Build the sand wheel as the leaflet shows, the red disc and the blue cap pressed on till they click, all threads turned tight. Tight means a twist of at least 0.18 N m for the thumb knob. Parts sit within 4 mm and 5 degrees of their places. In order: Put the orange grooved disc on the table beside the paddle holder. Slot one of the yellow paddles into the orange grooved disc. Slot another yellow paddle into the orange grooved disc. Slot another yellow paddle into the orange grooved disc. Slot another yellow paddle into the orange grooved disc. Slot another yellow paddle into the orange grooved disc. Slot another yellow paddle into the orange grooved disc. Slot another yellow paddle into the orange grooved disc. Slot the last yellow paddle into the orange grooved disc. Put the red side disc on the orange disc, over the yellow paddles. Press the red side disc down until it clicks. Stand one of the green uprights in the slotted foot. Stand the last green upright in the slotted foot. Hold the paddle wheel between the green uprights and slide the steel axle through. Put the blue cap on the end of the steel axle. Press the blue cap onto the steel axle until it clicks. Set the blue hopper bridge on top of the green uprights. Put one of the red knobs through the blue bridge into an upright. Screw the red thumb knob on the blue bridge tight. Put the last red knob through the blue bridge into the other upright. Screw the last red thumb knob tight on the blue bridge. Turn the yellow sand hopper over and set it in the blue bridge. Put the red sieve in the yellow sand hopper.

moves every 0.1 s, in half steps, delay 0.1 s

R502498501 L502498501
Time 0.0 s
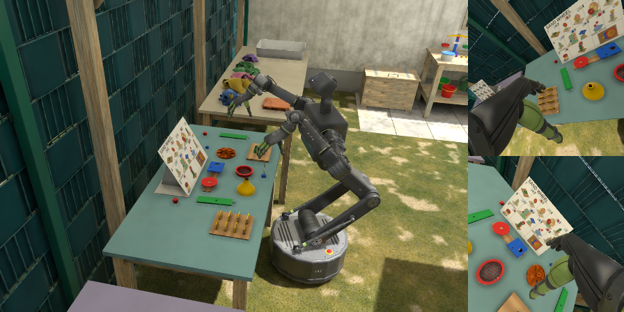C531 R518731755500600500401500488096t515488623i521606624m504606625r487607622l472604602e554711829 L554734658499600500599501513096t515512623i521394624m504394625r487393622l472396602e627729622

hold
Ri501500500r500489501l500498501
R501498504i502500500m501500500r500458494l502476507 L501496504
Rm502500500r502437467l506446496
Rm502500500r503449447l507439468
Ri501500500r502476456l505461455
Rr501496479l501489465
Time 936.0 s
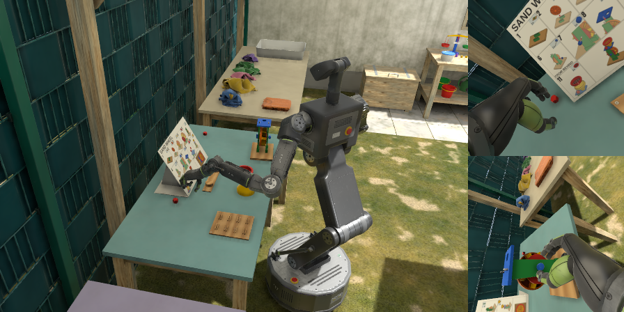C531 R583777790401499512510550586033t515523624i524571626m507571625r490540566l478539559e698758784 L452790660484599500595516474046t515483625i523422626m506422626r490460566l479461559e553751615

L408544506501492479500t500492499i500507499m500507499r500500499l500500499
L430532502500494485500t499503501i500499500m500499501r500500501l500500501
L454520500499496490500t500493499i500503499m500503499r500499500
L482508501t500503501i500498501m500499501r500500501l500500501
L496500501
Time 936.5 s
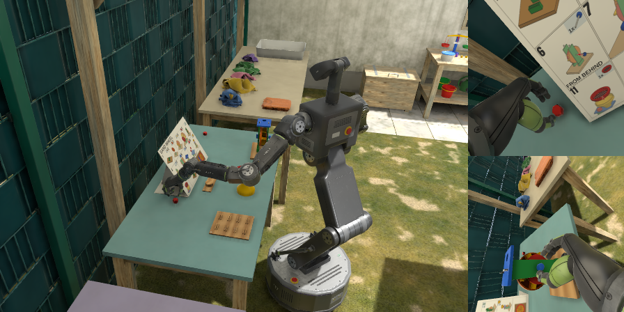C531 R583777791401500512510550586033t515523624i524571626m507571625r490540566l478539559e698757784 L433800660500600500598500479035t515477624i523427625m506426625r490459565l479461559e528744627

hold
Lm500499500
Lt500501500
hold
L504496499
hold
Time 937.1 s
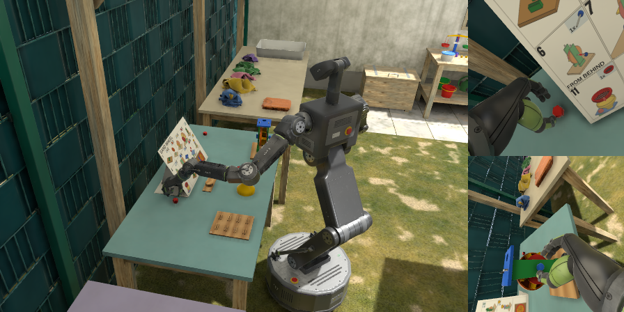C531 R583777790401499512510550586033t515523624i524571626m507571625r490540566l478539559e698757784 L433800660500600500598500479040t515481625i524425626m506425626r490460566l478461559e528744628

hold
hold
L505508503
L507522504
L507534504
L505538503
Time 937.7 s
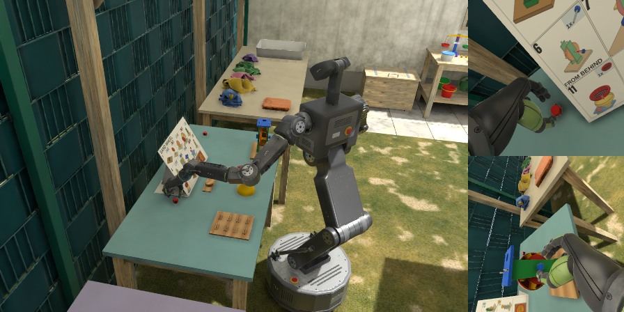C531 R583777790401499512510550586033t515523624i524571626m507571625r490540566l478539559e698757784 L434802661500600500598500479040t515481625i524425626m506425626r490460566l478461559e528746628

L504530501
L502520499
L502508499500500500500
L502500499
hold
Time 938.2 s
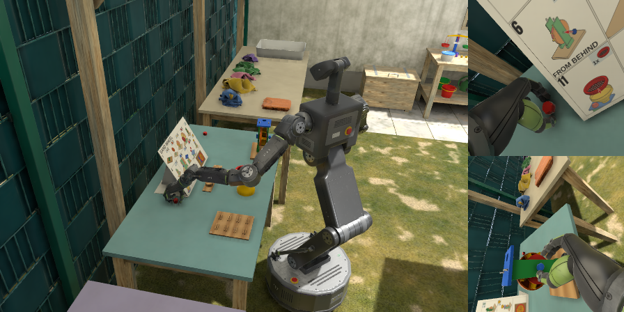C531 R583777790401499512510550586033t515523624i524571626m507571625r490540566l478539559e698757784 L434810661500600500598500479040t515481625i524425626m506425626r490460566l478461559e529748631

hold
Lt500494500i500507500m500506500
hold
Li500507500m500506500
Lt500495500i500507500m500506500
Lt500496500i500507500m500506500
Lt500495500i500507500m500506500
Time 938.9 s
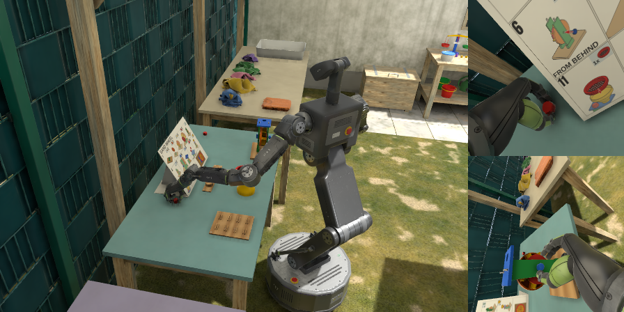C531 R583777790401499512510550586033t515523624i524571626m507571625r490540566l478539559e698757784 L434810661500600500598500479026t515474625i524434626m506432626r490460566l478461559e529748631

Lt500500499i500502499m500506500
Lm500503500
Lt500493498i499506498m500502498
Lt501487498i499508499m500503498r500500497l501500498
Lt501487498i499507499
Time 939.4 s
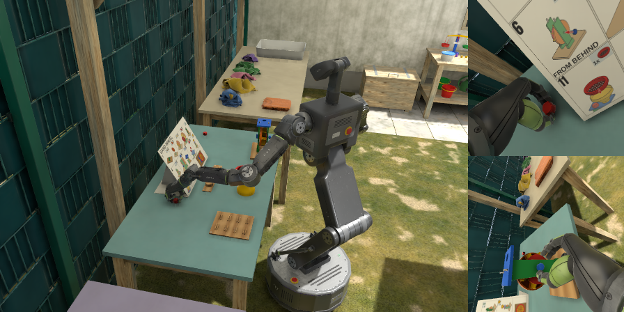C531 R583777790401499512510550586033t515523624i524571626m507571625r490540566l478539559e698757784 L434810661500600500598500479022t515475624i524437625m507438626r490460566l478461559e529748631

Lr500500497l501500497
Lm499504498r500500497
Li499507498r500500497l501500498
Lm500505498r500500497l500500498
Lr500500497l500500498
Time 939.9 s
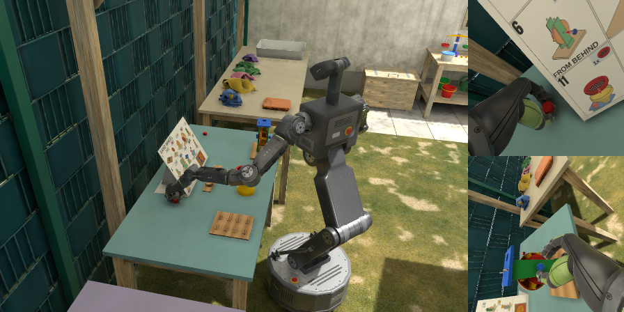C531 R583777790401499512510550586033t515523624i524571626m507571625r490540566l478539559e698757784 L434810661500600500598500479019t515472625i524438626m506438625r490460561l479461556e529748631

L502492501t502488497i499508497l500500498
L502484501r500499497l500499498
L502466499l500499498
L502442499
L502434499
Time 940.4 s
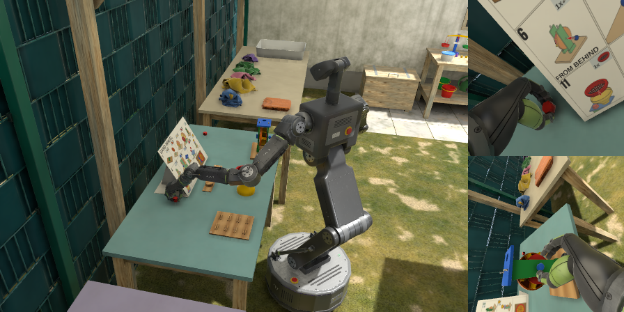C531 R583777790401499512510550586033t515523624i524571626m507571625r490540566l478539559e698757784 L434806661500600500598500479019t515472624i525438626m507438625r491459557l479460552e529747630

L502442499r499499499l500499499
L504462501
L502482501t502487497i498508498r499498499l500499499
Lt503487497
hold
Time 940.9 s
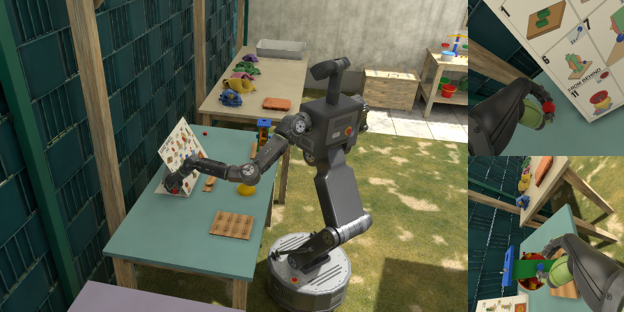C531 R583777790401499512510550586033t515523624i524571626m507571625r490540566l478539559e698757784 L434795661500600500598500479019t515472624i525438626m507438625r490458556l478459551e528743626

Lr500499500
Rt505502501i500504500m500501501
Rt529515498i501523499m500513504r500499505l501500501
Rt548535485i502546492m500536503r498509535l500500516
Rt547553468i502556481m498567487r494551554l492522540
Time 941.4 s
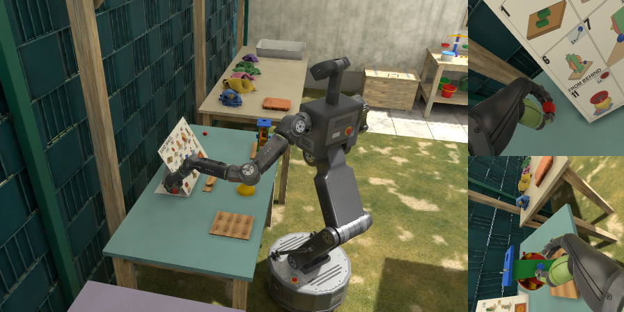C531 R583777790401499512510550586035t524526625i524578626m507574627r490540567l479539560e698757784 L434795661500600500598500479019t516472625i525438626m507438625r490457556l478458551e528743626

Rt520561457i501544477m498564476r493595532l482564537
Rt494551461i500524482m498542476r494589501l481581509
Rt485530478i500510490m499517486r498556478l487557489
Rt491509494i499500500m499504496l497520488
Rt496493507i494477518m499479515r501498501
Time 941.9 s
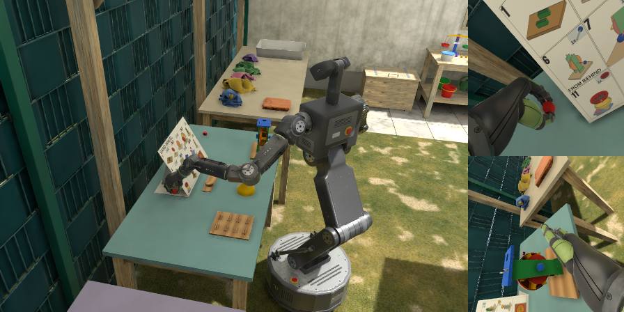C531 R583777790401499512510550586028t562601574i526639602m505650605r482636606l460615593e698757784 L434795661500600500598500479019t516472625i525438626m507438625r490457556l478458551e528743626

Rt494479513i491445527m499431519r502457519l502479511
Rt483466512i492422520m501401487r506412503l511443508
Rt467459502i497431505m502419458r507412464l517426478
Rt464457496m502461456r505445447l514446462
Rt467456495i501483497m501491478l509480464
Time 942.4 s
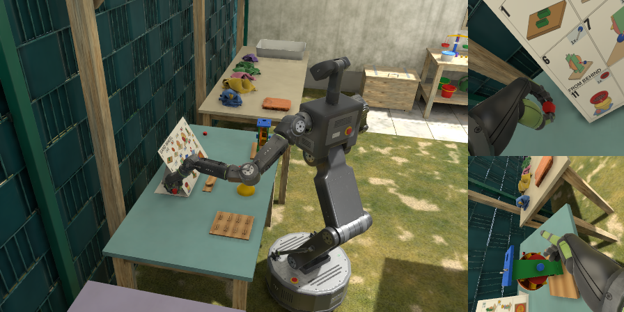C531 R583777790401499512510550586000t556589586i515565628m505552600r488556605l469559598e698757784 L434795661500600500598500479019t516472625i525438626m507438625r490457556l478458551e528743626

Rt472459492i500492498l503498483
Rt472459490i499494498m500499498r500500496l501500493
Rt473458489m500499498 B500498501
Rt485458484i498494498m500501496 Li497509497 B501491505
Rt494468494 B501481510
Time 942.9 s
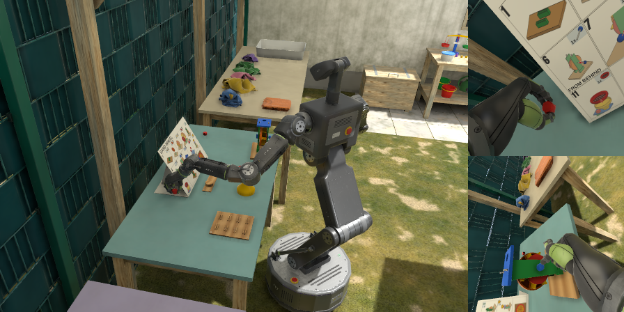C531 R583777790401500512510550586000t532579587i517549625m506543578r490540566l478539560e698757784 L434795661500600500598500479019t516472625i525438626m507438625r490457556l478458551e528743627

Rt496487500i496505502 Lt502486496i498510497 B502470516
Rt496488501 B503461520
Rt496488502i495509502 B504453525
Rt496488502 B504447528
Rt496487503i494512502 B505441531
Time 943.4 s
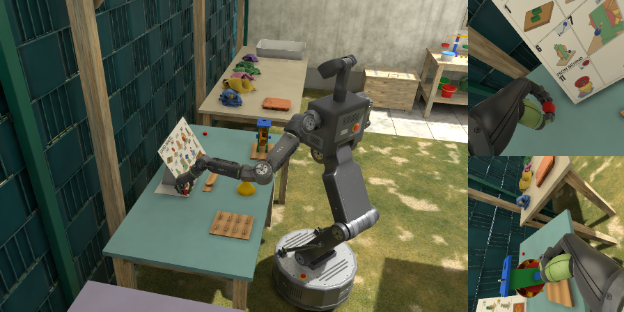C531 R591777798400499505504550587000t532557580i520534619m506544575r490540566l478538560e706757799 L451795659500600500599500485019t516472624i524438626m507438625r490457556l478458551e547743631

Ri494512503 B505437534
Rt498494500i496504500 B506434536
Rt498497499i496505502 B506433536
Rt498499499i497502500 B506433535
Rt498500499 B506434535
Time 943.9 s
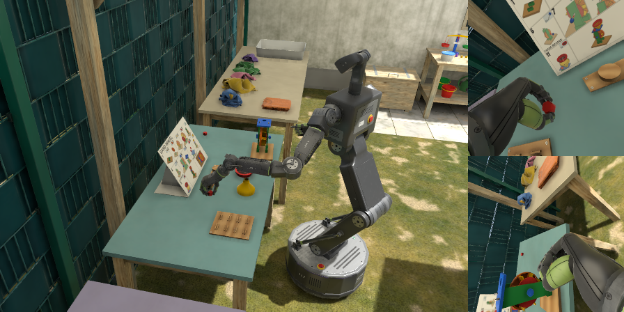C531 R604777815400499492493550586000t527542582i517549623m506544575r490540566l478538560e718757831 L483795659500600500600500498019t516472624i525438626m507438625r490457556l478458551e582743643

Rt498501499i497499499 B505437533
Rt497501499 B505443531
Rt497501499 B504449527
B503456524
B503464519
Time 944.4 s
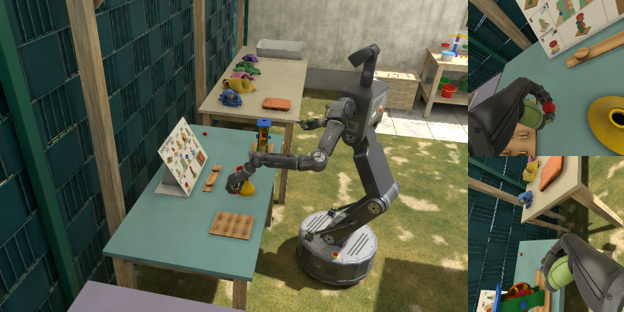C531 R615777832402499480483550585000t523543581i517551623m506544575r490540566l478538560e726758862 L514794663500600500599500510019t516472624i525438626m507438625r490457556l478458551e614743659

B502473514
B501483509
B500493504
Rt499501500
hold
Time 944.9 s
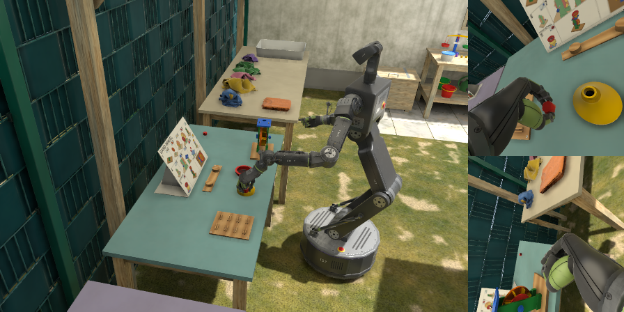C531 R619777840403499475478550584000t522543581i517551623m506544575r490540566l478538560e728758874 L526794666500600500599500515019t516472624i525438626m507438625r490457556l478458551e626743666

hold
hold
hold
hold
hold
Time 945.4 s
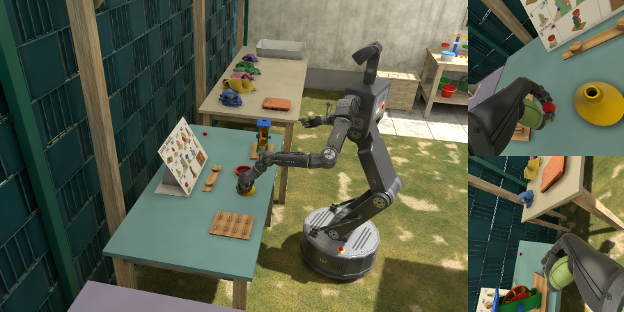C531 R618777839403499476479550584000t521544581i517551623m506544575r490540566l478538560e728757874 L525795665500600500599500515019t516472624i525438626m507438625r490457556l478458551e625743666

hold
hold
R496502499506494498500
R487506499514486498500
R474510497524474498500
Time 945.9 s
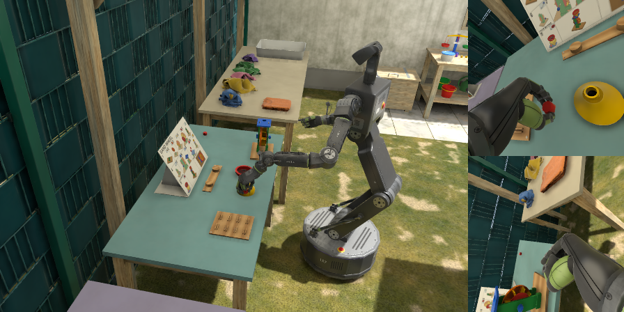C531 R618777839403500474477549584000t521544581i517551623m506544575r490540566l478538560e728757874 L525795665500600500599500515019t516472624i525438626m507438625r490457556l478458551e625743666

R463514493534466495500
R456516491540462494500 Lt501486496
R452518490542458493500
R452516490542458493500
R454516490544458492500
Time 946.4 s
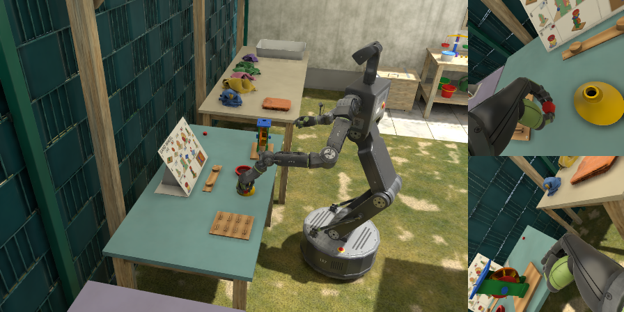C531 R607782835416517448452523585000t521544581i517551623m506544575r490540566l478538560e720751879 L525795665500600500599500515019t515472624i525438626m507438625r490457556l478458551e625743666

R453516488544458494500
R451514488542458495500
R451514486542458493500
R453514486542458493500
R453514486542458493500e401426500
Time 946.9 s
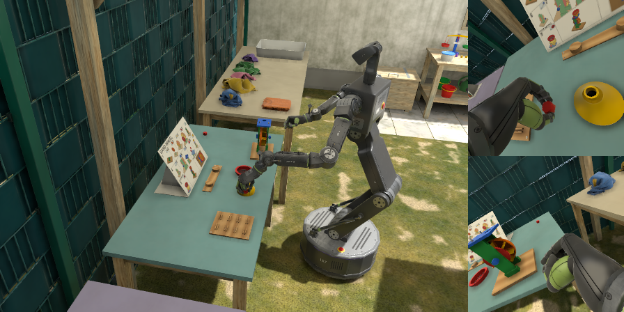C531 R594788831443546432422496563000t521544581i517551623m506544575r490540566l478538560e702741883 L525795665500600500599500515019t515472624i525438626m507438625r490457556l478458551e625743666

R452514484544458492500e391416488
R450514484544458494500e398424474
R452516484542460495500
R454516483544460492500
R454516481544460492500
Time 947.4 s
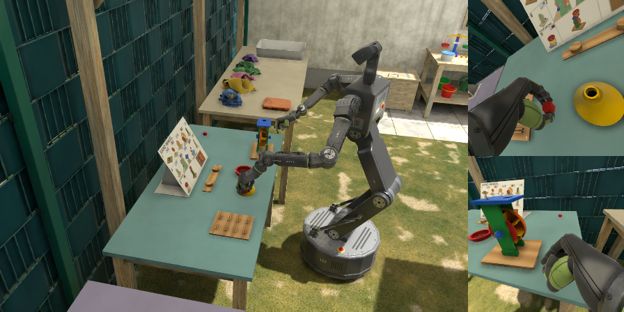C531 R581794827473575440404483522000t521544581i517551623m506544575r490540566l478538560e676724879 L525795665500600500599500515019t515472624i525438626m507438625r490457556l478458551e626743666

R454514481542460495500
R460514482538464494500 Li497511496
R469510485528472497500
R481506491518482497500
R493502498508492500500
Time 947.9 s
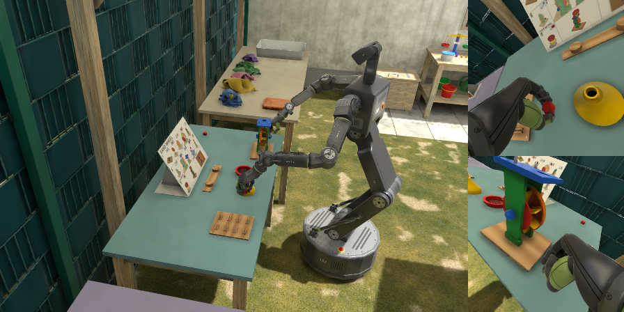C531 R570799823494594465402488483000t521544581i517551623m506544575r490540566l478538560e660721864 L525795665500600500599500515019t515472624i524438626m507438625r490457556l478458551e626743666

R500498500502498501500
hold
hold
hold
L501496504
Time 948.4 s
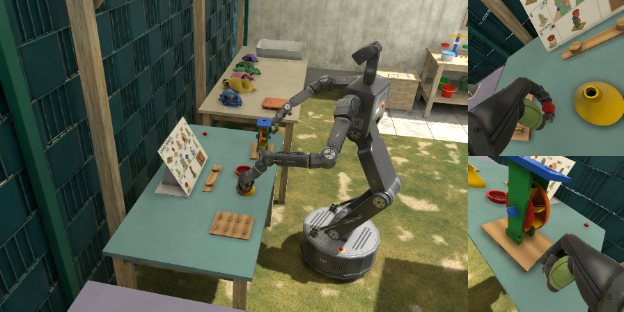C531 R569800823496595469403489479000t521544581i517551623m506544575r490540566l478538560e659721862 L525795665500600500599500515019t515472624i523438626m507438625r490457556l478458551e626743666

L499494511
L497492519500502500500
L493488529
L490486540502502499500
L486484549502504499500
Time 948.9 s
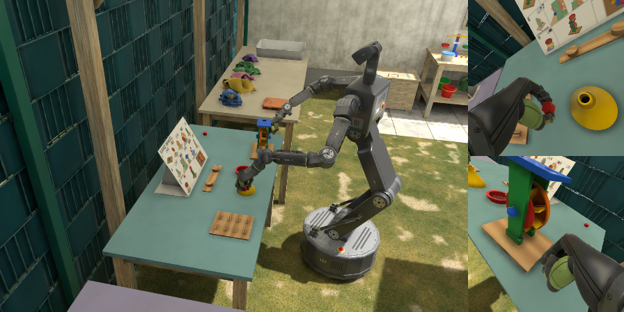C531 R569800822496595469403489479000t521544581i517551623m506544575r490540566l478538560e659721862 L523794670500600500599500514019t515472624i523438626m507438625r490457556l478458551e624743667

L484480558502504501500
L484476564502504501500e472490510
L483472569502504499500
L484468571502504499500
L487466576504506499500e467488517
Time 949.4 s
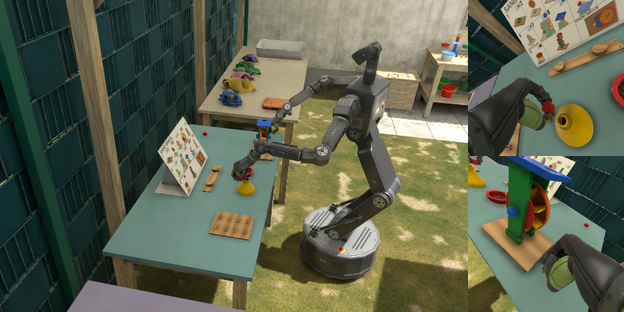C531 R569800822496595469403489479000t521544581i517551623m506544575r490540566l478538560e659721862 L518788687501600502599499511019t515472624i523438626m507438625r490457556l478458551e618741669

L488464578504506499500e465484518
L490462577504504499500e466486519
L492460577504504499500e466488521
L494454578504506501500e467488523
L498452579504506501500e466488526
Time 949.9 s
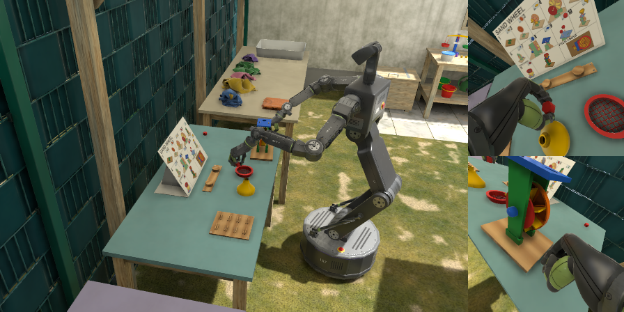C531 R569800822496595469403489479000t521544581i517551623m506544575r490540566l478538560e659721862 L514779708502600505600498506019t515472624i523438626m507438625r490457556l478458551e609738674

L501450581504504499500e466484526
L505446581504504499500e464484528
L507442581504506499500e465482530
L512438582504506499500e465480532
L518432584506504498500e465476532
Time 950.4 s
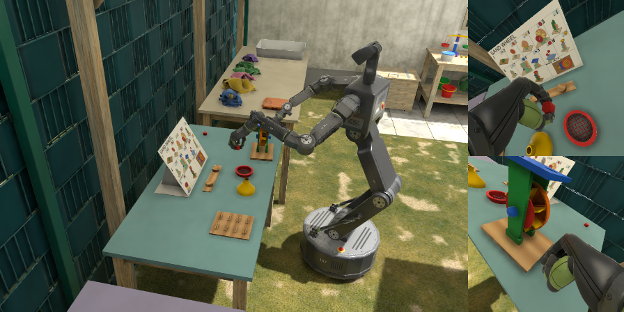C531 R569800822496595469403489479000t521544581i517551623m506544575r490540566l478538560e659721862 L515765730503600508600497501019t515472624i523438626m507438625r490457556l478458551e600733681

L526430582506502498500e467474532
L533426578506500498500e468470529
L540424572508498498500e471462524
L546426562508496498500e476454517
L548430549508492498500e481446507
